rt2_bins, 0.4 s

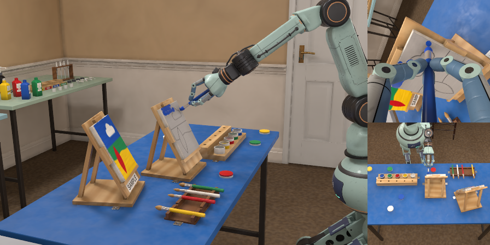R 591 15 270, 77 -21 -61, -59 15 -79, 6, tips 0 -11 145, 10 5 145, -9 5 145. Base. Camera 427 1634 608, 12 -96 -25, -99 -12 -1

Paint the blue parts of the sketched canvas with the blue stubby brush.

0 139 165 129 128 128 128 235 128 128 128 128 128 128 128 128 128 128 128 128
